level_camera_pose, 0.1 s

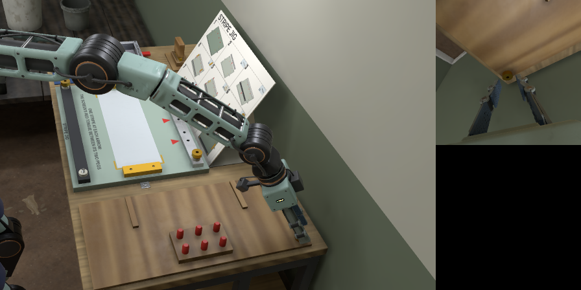R 304 892 812, 53 85 -1, 1 1 100, 42. Base. Camera 943, 7 63 77, 99 -12 0
R576723453553585499501501600042 B500500500

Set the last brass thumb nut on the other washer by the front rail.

R576724453
